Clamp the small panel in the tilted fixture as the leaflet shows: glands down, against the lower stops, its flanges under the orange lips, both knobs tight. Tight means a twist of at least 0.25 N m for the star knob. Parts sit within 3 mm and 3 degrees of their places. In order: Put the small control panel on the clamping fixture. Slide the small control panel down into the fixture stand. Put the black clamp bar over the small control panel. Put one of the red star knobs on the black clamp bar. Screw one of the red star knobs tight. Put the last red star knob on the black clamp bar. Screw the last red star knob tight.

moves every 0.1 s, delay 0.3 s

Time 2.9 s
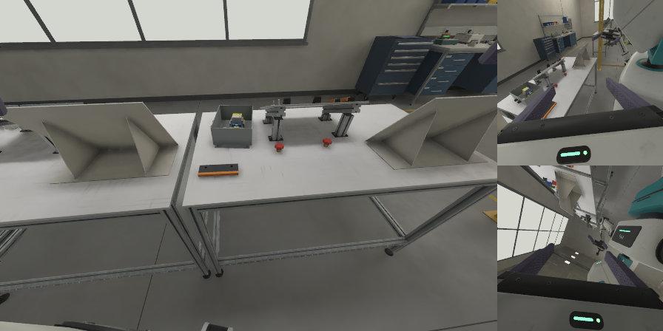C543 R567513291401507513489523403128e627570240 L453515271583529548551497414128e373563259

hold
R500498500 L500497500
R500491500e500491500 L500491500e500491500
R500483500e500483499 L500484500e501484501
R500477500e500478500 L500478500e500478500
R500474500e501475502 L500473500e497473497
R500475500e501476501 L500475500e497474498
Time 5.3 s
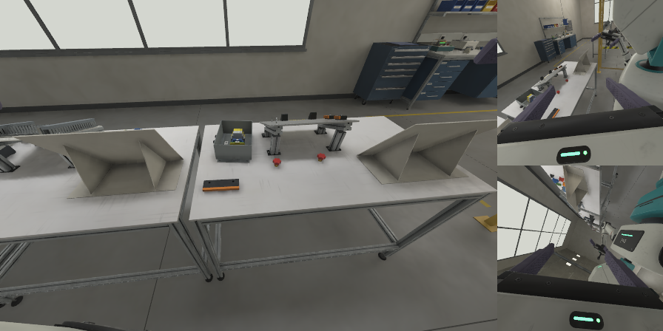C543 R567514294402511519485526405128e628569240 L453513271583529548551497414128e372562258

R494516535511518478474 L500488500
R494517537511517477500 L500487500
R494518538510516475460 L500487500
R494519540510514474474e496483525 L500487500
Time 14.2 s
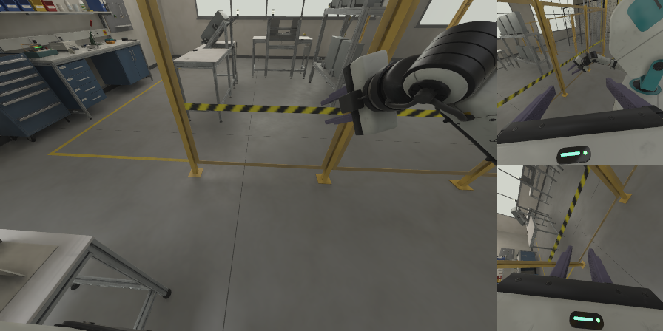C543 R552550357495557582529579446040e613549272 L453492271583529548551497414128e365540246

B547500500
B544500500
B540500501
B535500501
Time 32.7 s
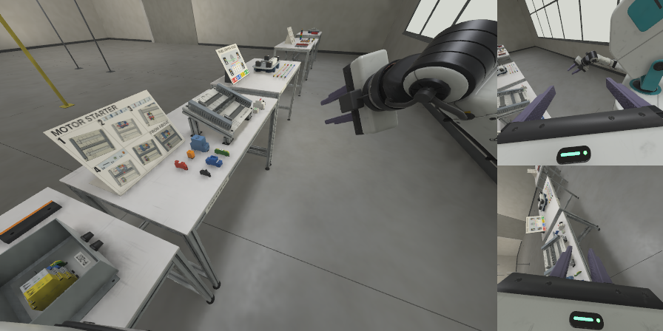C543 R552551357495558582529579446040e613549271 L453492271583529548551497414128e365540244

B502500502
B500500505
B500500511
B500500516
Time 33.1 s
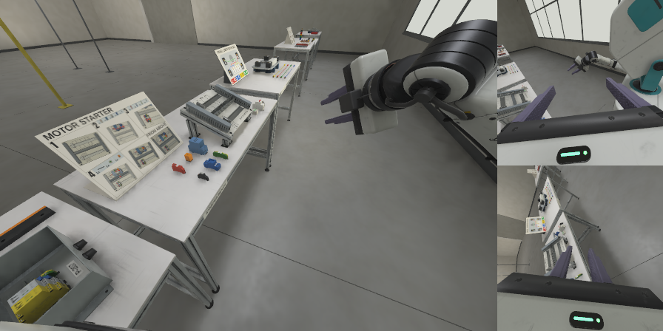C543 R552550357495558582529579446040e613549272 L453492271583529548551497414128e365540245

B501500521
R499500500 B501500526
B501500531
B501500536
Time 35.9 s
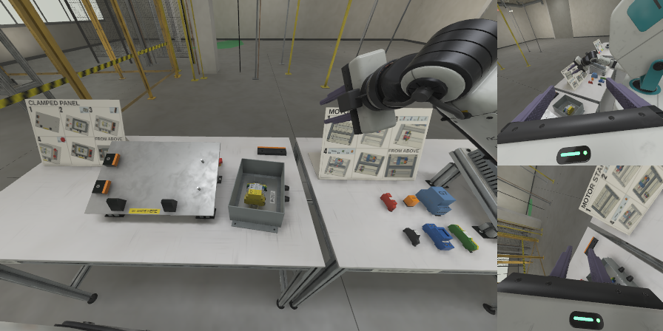C543 R552550358495558582529579446040e614549269 L453492270583529548551497414128e366540250

B502500579
B501500578
B501500575
B502500572
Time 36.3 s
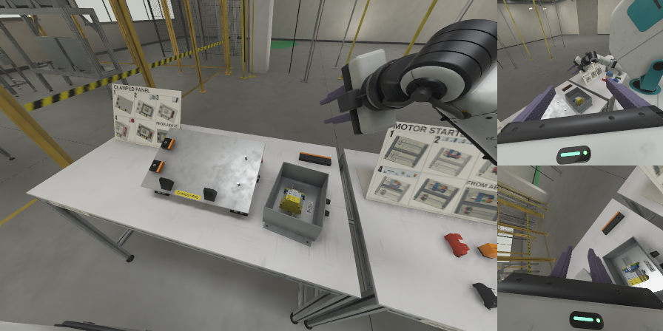C543 R552550358496558582529579446040e614549269 L453492270583529548551497414128e366540250

B502500570
B502500567
B501500563
B501500559
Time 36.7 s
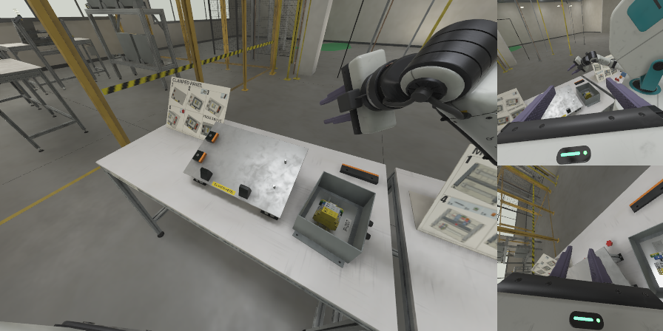C543 R552550358496558582529579446040e614549270 L453492270583529548551497414128e366540249

R501500499 B501500556
B501500552
B501500547
B501500543
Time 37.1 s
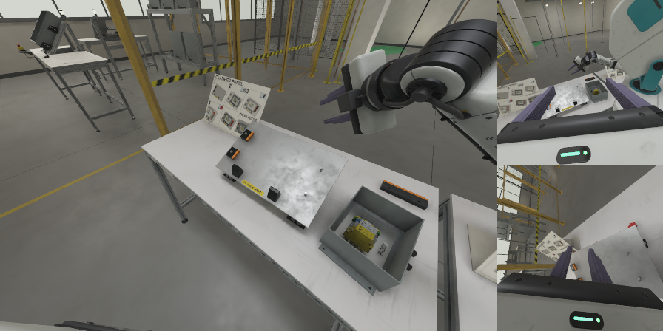C543 R552550358496558582529579446040e614549270 L453492270583529548551497414128e366540249

B501500538
R501500500 B501500534
B501500529
B501500524
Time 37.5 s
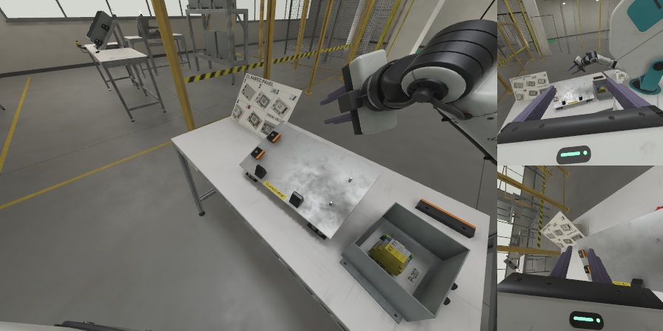C543 R552550358496558582529579446040e613549271 L453492270583529548551497414128e365540248

L501500501 B501500519
B500500514
R501500500 B500500509
hold
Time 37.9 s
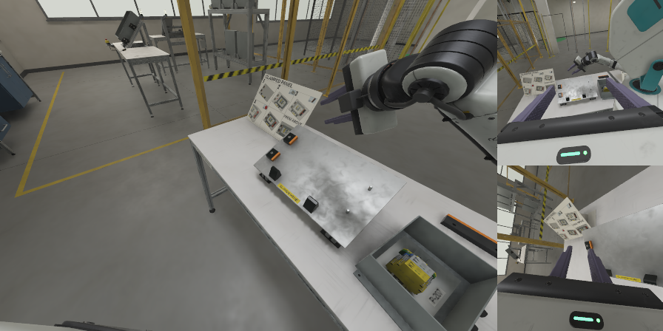C543 R552550358495558582529579446040e613549272 L453492270583529548551497414128e365540247

hold
hold
hold
hold
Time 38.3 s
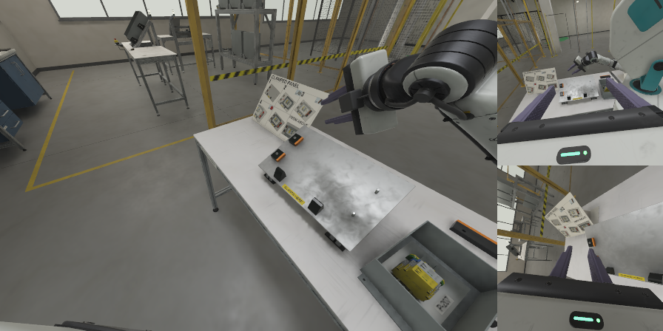C543 R552550358495557582529579446040e613549272 L453492271583529548551497414128e365540246

R503502497500500499500
R507505493501501498500
R517512485502502496500
R526519475501503494500
R535527466500503494500
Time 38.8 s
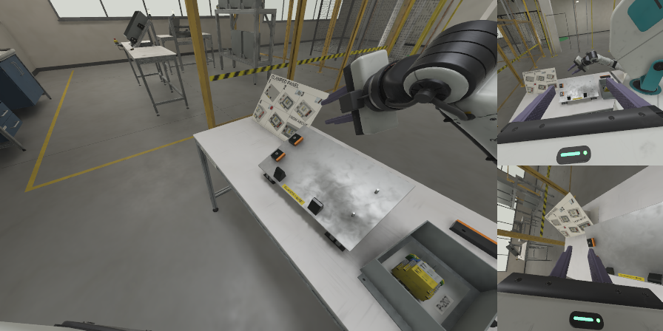C543 R553551357496557582530579446040e613549272 L453492271583529548551497414128e365540246

R539532461498503494500
R541534459494502495500
R541535458490501496500
R540537458487500498500
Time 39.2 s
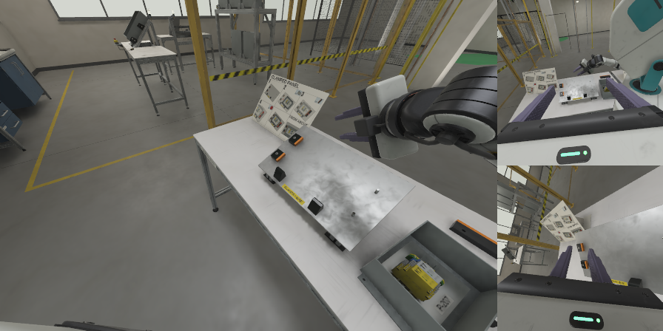C543 R563559347503556583534578447040e623552260 L453492271583529548551497414128e365540246

R538539457483499500500
R537540456479497502500
R536540457476495504500
R533540458474494505500
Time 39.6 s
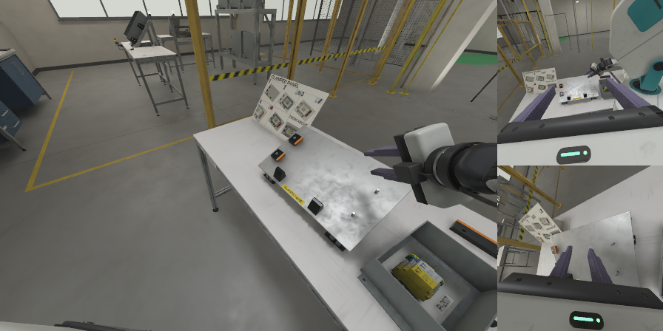C543 R582574329508565575537568437040e635550235 L453492271583529548551497414128e365540246

R529539461474494506500
R523535468476494506500
R516529476479494505500
R508519486486495503500
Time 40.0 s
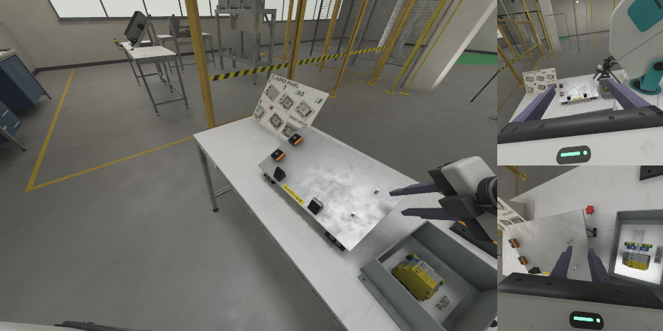C543 R598592310501587549540545420040e638540215 L453492271583529548551497414128e365540246

R504510493493498501500
R501504497497500500500
R501501499499500500500
hold
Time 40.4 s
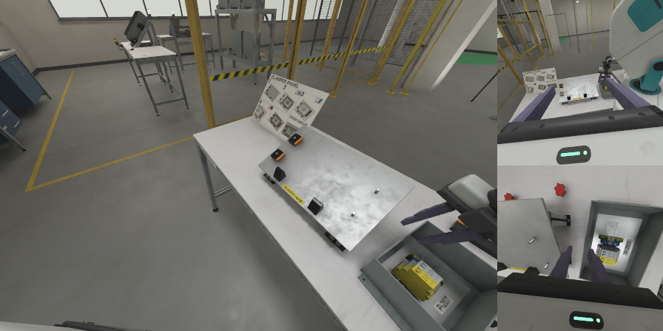C543 R605604300491597521545523414040e638541215 L453492271583529548551497414128e365540246

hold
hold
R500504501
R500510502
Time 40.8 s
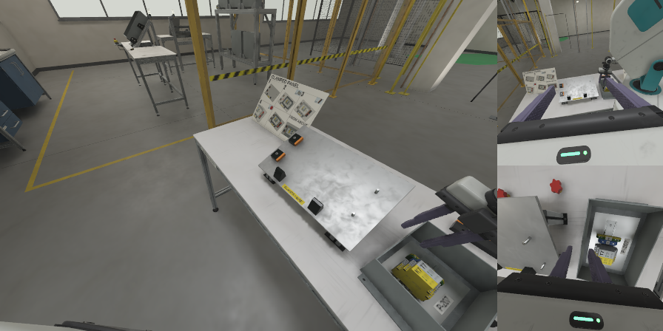C543 R606605299490598518545521413040e638542216 L453492271583529548551497414128e365540246

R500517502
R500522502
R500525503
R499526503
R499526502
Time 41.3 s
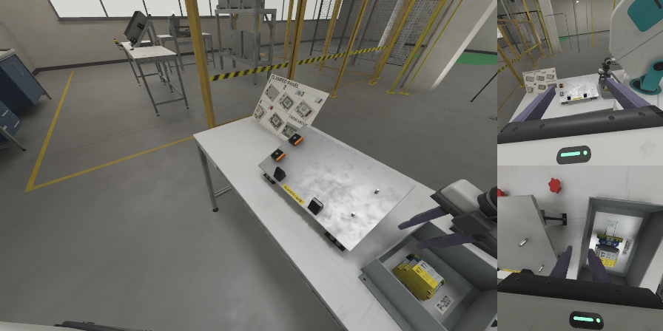C543 R606609300491598518545521413040e638543217 L453492271583529548551497414128e365540246

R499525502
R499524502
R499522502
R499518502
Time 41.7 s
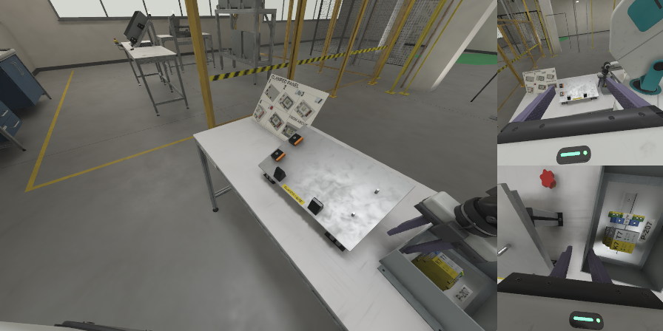C543 R606621301490598518545521413040e638546218 L453492271583529548551497414128e365540246

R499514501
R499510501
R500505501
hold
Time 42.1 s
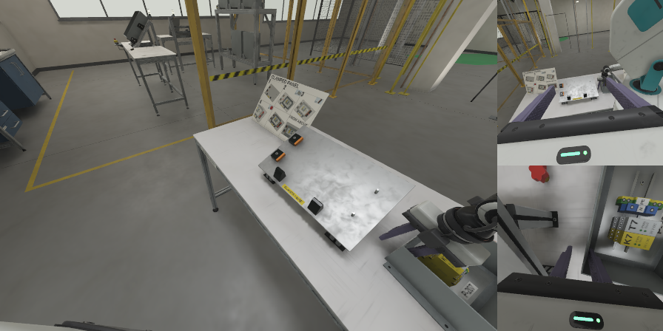C543 R605630302491598518545520413040e637549220 L453492271583529548551497414128e365540246

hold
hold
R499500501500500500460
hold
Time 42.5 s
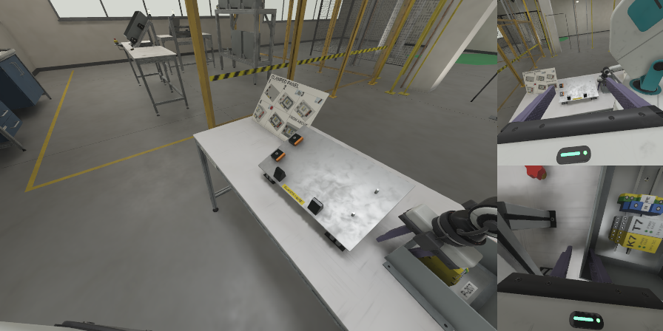C543 R605633302491598518545521413040e637550221 L453492271583529548551497414128e365540246

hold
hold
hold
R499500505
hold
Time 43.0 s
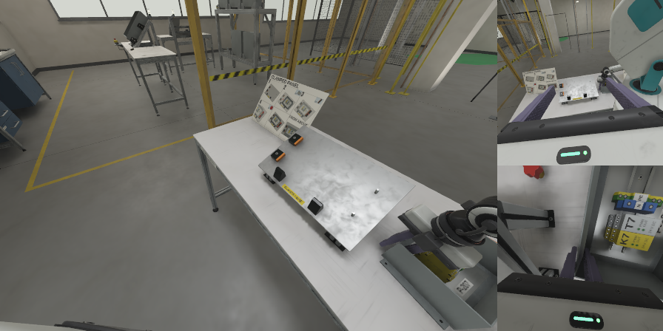C543 R605633301492598516544518412016e637550221 L453492271583529548551497414128e365540246

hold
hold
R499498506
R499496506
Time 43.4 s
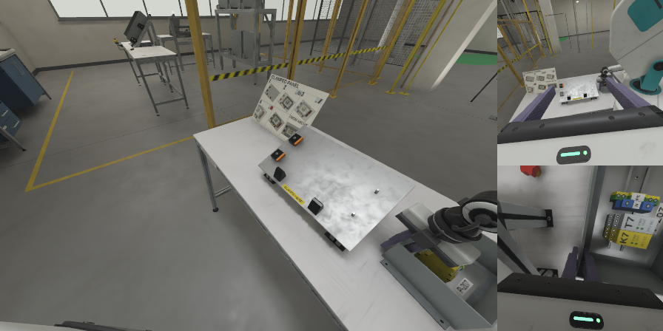C543 R606633300494599512545514412013e637552223 L453492271583529548551497414128e365540246

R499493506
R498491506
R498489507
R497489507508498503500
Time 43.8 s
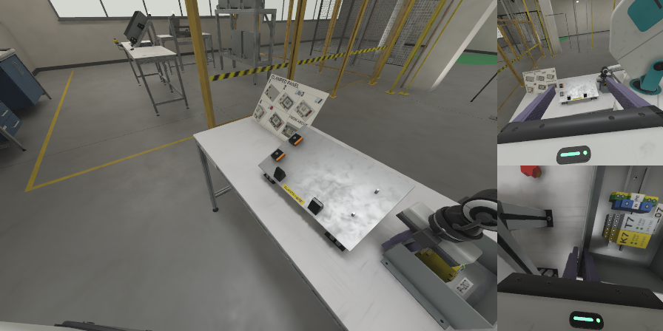C543 R606632300494599512545513411011e637552223 L453492271583529548551497414128e365540246

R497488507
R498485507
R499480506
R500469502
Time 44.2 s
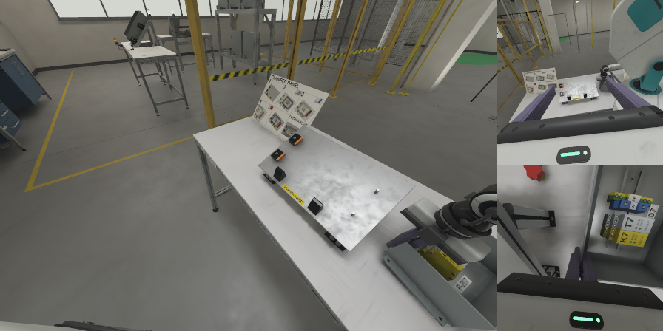C543 R606627300494599512545513412003e637550223 L453492271583529548551497414128e365540246

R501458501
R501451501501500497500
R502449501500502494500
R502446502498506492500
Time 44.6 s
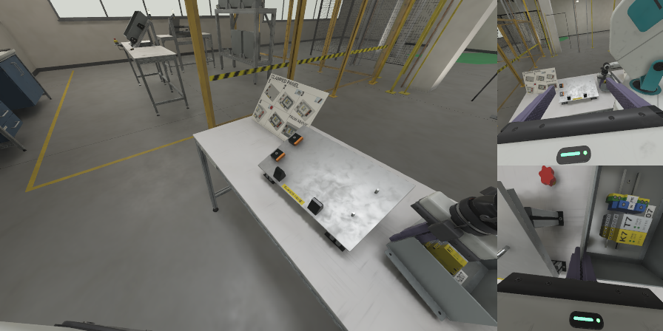C543 R604619301488598517544521413002e637547219 L453492271583529548551497414128e364540245

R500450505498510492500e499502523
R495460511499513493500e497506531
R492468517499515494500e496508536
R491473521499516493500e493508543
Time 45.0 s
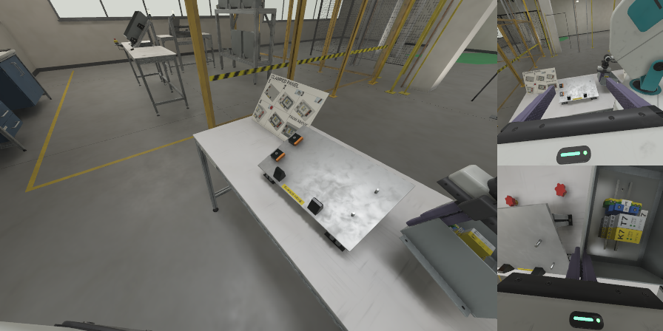C543 R604598303489597519538522410003e638544219 L453492271583529548551497414128e364540245

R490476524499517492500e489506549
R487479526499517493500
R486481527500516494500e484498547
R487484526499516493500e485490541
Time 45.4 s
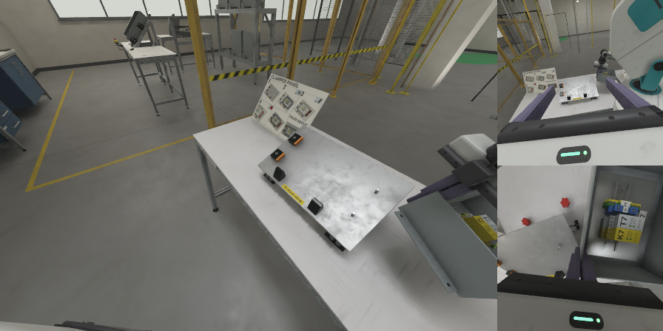C543 R600586311497598521515522404003e636546231 L453492271583529548551497414128e364540245

R487486526498517493500e483483541
R486486527498517493500e481479540
R485486528499516494500e479476539
R486487528500516495500e475477537
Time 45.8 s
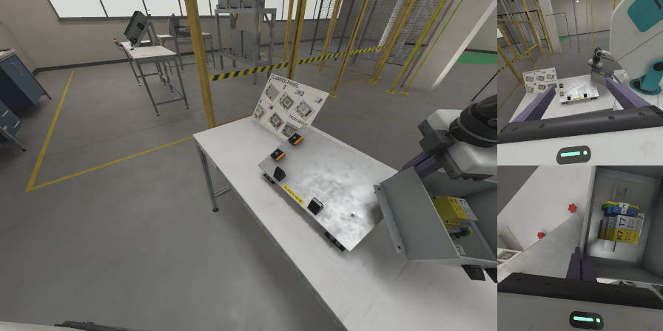C543 R594581324505597524488525404003e630545248 L453492271583529548551497414128e364540245

R486489528500517495500e473483536
R486491528499517495500e471482534
R486491528499516496500e468482534
R486491528500516496500e467487531
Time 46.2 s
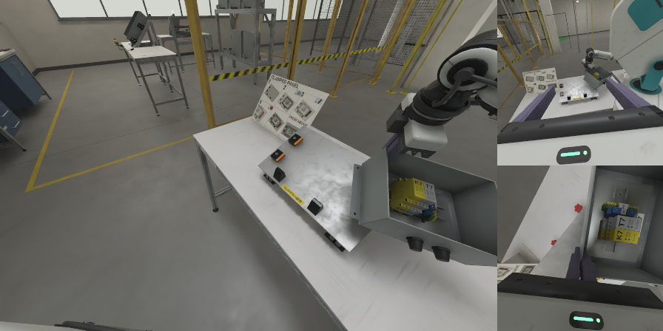C543 R588578337515595526464530412003e623538262 L453493271583529548551497414128e364540246

R487493528500516496500e463491532
R488496528500516497500e462492529
R488499527500516497500e462494525
R491502523501514497500e466497521
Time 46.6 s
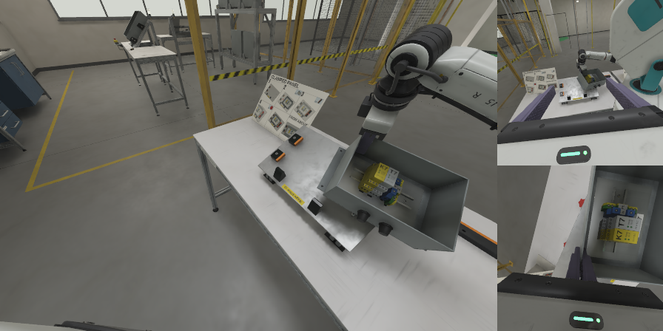C543 R582576351524593527443537427003e612533273 L453492271583529548551497414128e364540245

R492504520504509500500e479501512
R497505514504504501500e492501504
R499504510504501503500
R500502507
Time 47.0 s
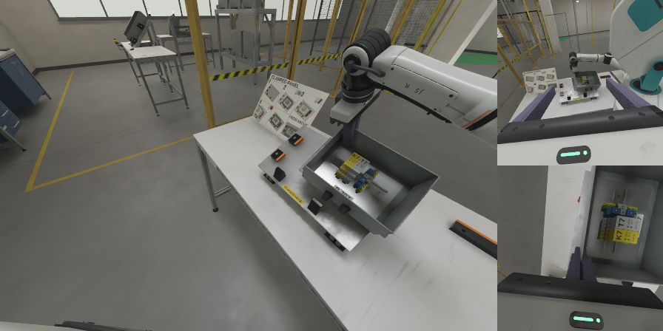C543 R578577361536591522428542444003e596531285 L453492271583529548551497414128e365540246

hold
hold
hold
R499503504504497502500
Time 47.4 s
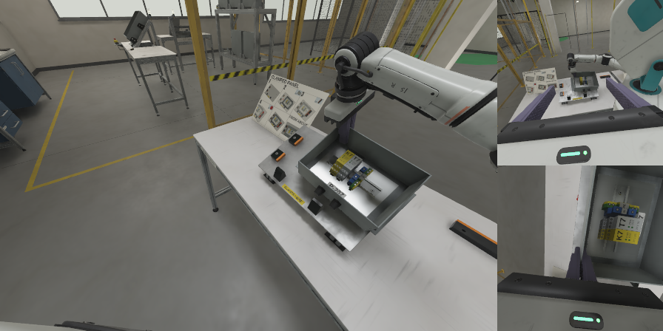C543 R578578364537591521425542448003e591531287 L453492271583529548551497414128e365540246

R499504505505496503500
R500506507507496504500
R502511509508495505500
R501507508508495505500
R501510508507495504500
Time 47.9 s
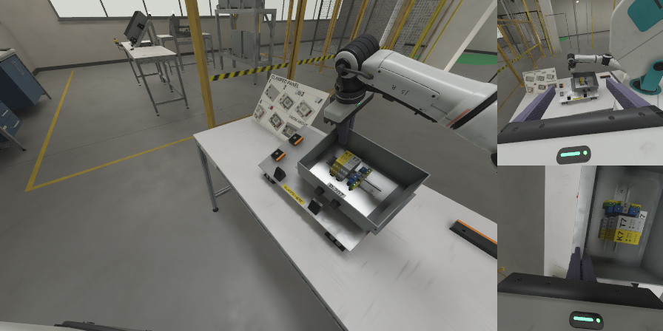C543 R577579365535591524426542448003e592531286 L453492271583529548551497414128e365540246

R501505507507495504500
R501504507507495505500
R500502506507495504500
R499499504
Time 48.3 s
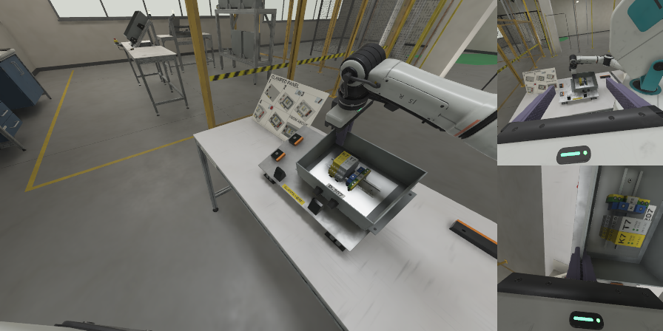C543 R577582368530590531425542448003e597534285 L453492271583529548551497414128e365540246

R497495502502497501500
R496492501501498500500
R495490502500499500500
R493490503498500499500
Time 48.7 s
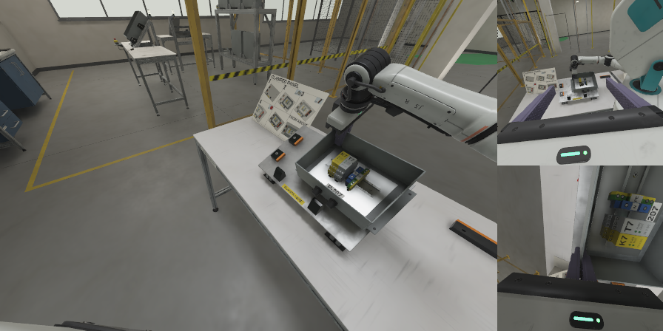C543 R577583369527590535425542449003e599536283 L453492271583529548551497414128e365540246

R491492506
R489494507496499500500
R491494506
R493494503495500500500
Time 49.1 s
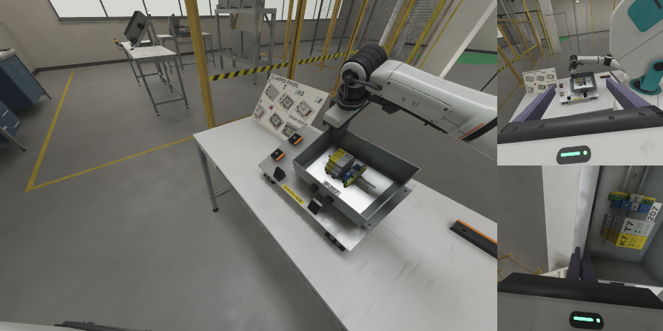C543 R574581371527588538426544450003e598535284 L453492271583529548551497414128e364540245

R496495500
R498495497495499500500
R499495497494499500500
R500495497
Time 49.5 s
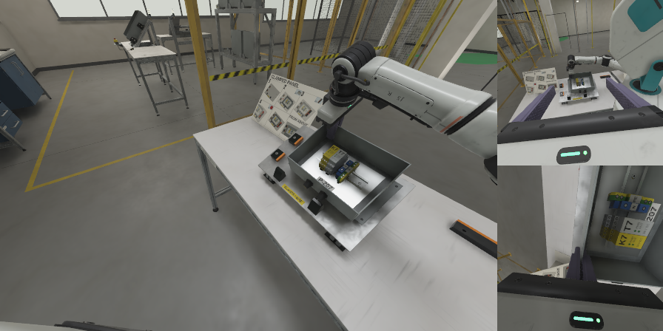C543 R571581374527589537426544449003e592534286 L453492271583529548551497414128e364540245

R499496496495499500500
R500496496
hold
hold
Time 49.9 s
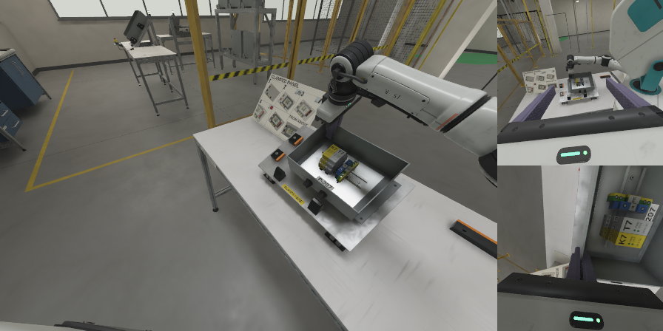C543 R570580374527590535426543448003e591533287 L453492271583529548551497414128e365540245

R498498498
R497500500495500499500
R496503503494501498500
R494505505494501498500
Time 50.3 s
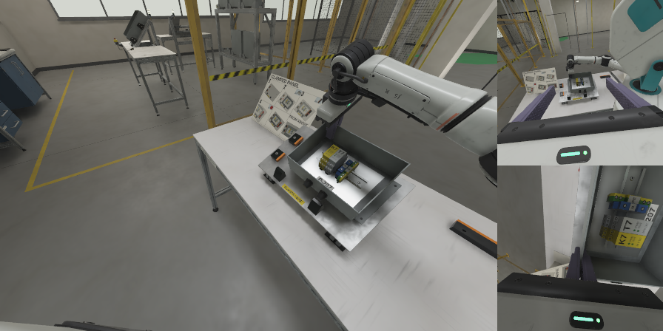C543 R571581374527590535426542448003e590533287 L453492271583529548551497414128e365540245

R494506505494501498500
R494506505495501499500
R495506505496501499500
R496507504496501500500
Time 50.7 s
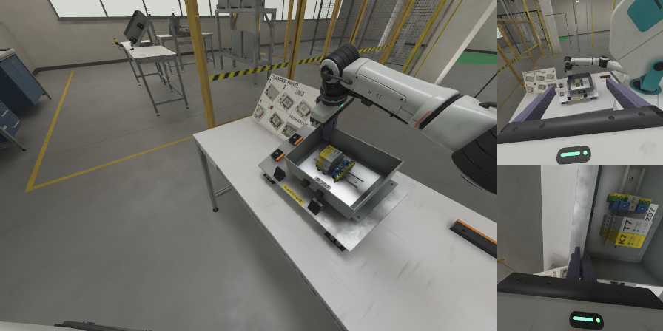C543 R569584377530590530426542447003e583533290 L453492271583529548551497414128e365540245

R498506503497500500500
R498506501498499501500
R498504499
R496504498500499502500
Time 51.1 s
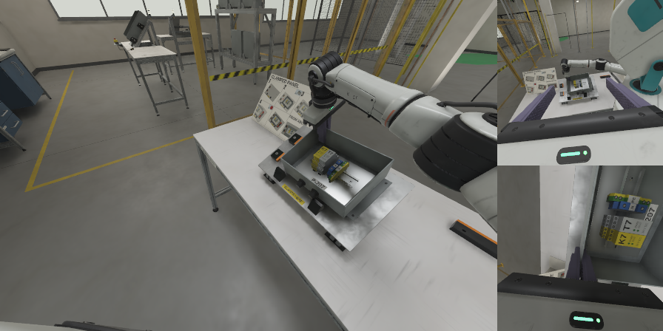C543 R568588379534591524426542447003e572534292 L453492271583529548551497414128e365540245

R496502498
R496501499
R497501499
hold
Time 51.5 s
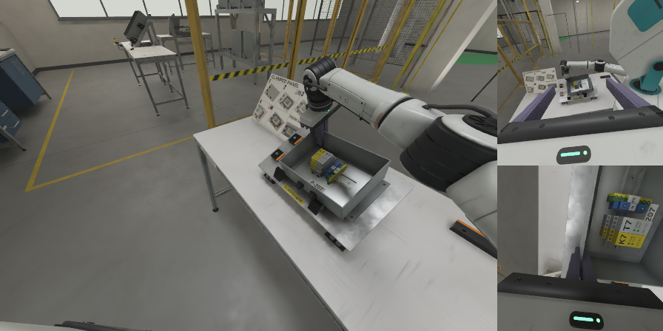C543 R567590379536591522427542447003e568535293 L453492271583529548551497414128e365540245

hold
R498498500498499501500
R500500500500500500514
R501499499
hold
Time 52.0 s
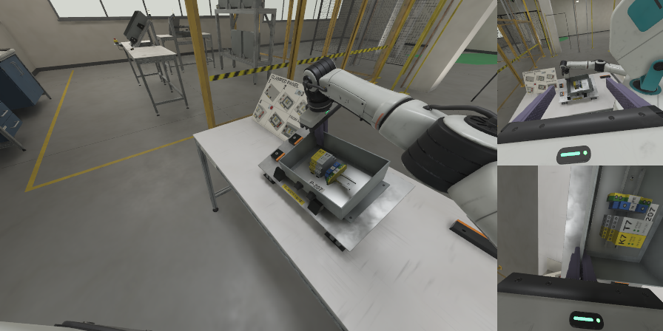C543 R567591379536591522426542447003e568535293 L453492271583529548551497414128e365540245

hold
R500501499
R503501496
R506501492499501499500
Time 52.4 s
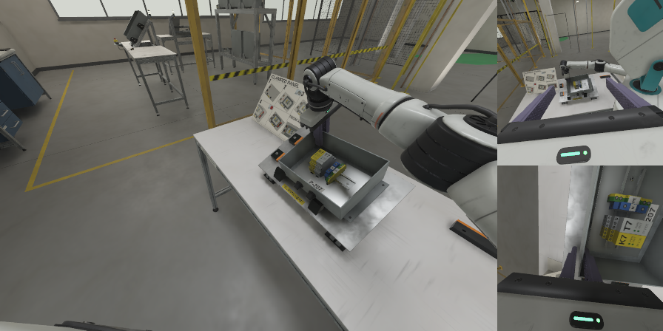C543 R567590379536591523426542448017e568535293 L453492271583529548551497414128e365540246

R511501485
R514501480498501499500
R517501476497501499500
R517501475497501499500
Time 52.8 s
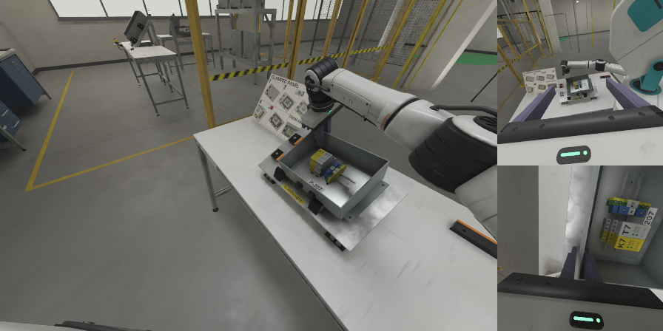C543 R568590377537590522426543448017e571535293 L453492271583529548551497414128e365540246

R517500475498501499500
R516500477498501499500
R512500483498501499500
R507500490
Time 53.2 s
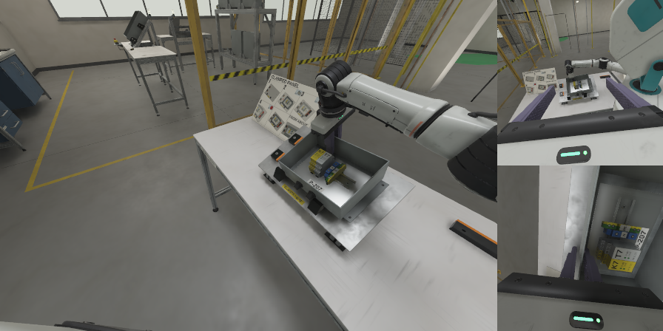C543 R575591367538590519426543447017e586536289 L453492271583529548551497414128e365540246

R503500495
R501500498499501500500
hold
hold
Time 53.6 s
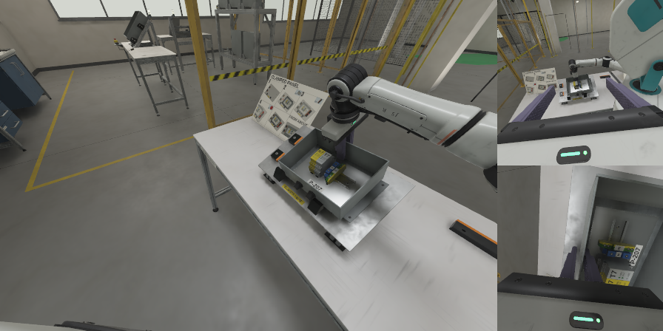C543 R580590360540590518427543447017e594537286 L453492271583529548551497414128e365540246

hold
R500500500500500500483
hold
hold
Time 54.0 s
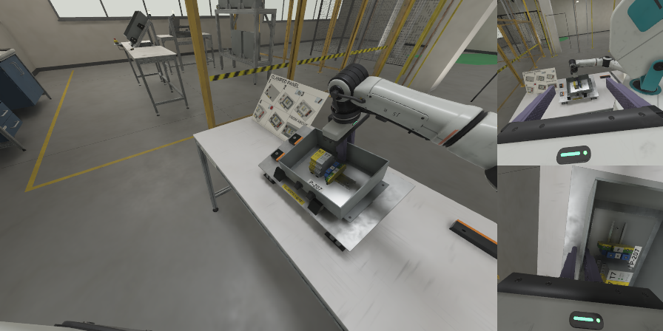C543 R581591360540590516426542448017e594537286 L453492271583529548551497414128e365540246

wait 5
R500497501
R500495501499500501500
R499490502
R498487503498500502500
R495486505
